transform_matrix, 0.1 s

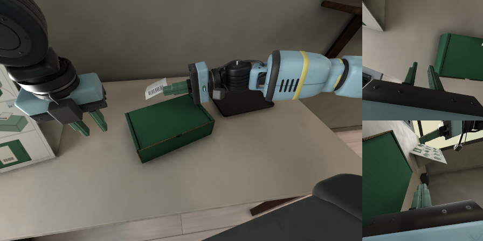R 577 -85 142, 21 96 -18, 3 17 98, 0. L 486 108 144, 10 0 -100, 7 -100 1, 28. Base. Head -17 48. Camera 234 -23 394, 64 -20 -74, -29 -96 0
right matrix: -0.977 0.034 0.208 0.577 0.211 0.172 0.962 -0.085 -0.003 0.985 -0.175 0.142; gripper: 0.000
left matrix: 0.993 0.068 0.097 0.486 0.068 -0.998 -0.002 0.108 0.096 0.008 -0.995 0.144; gripper: 0.028
base: 0.000 0.000 0.000
head: -0.298 0.839

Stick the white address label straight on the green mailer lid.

right matrix: -0.994 0.013 0.112 0.541 0.113 0.159 0.981 -0.112 -0.005 0.987 -0.160 0.140
left matrix: 0.992 0.106 0.068 0.494 0.107 -0.994 0.001 0.090 0.068 0.007 -0.998 0.145
head: -0.299 0.837
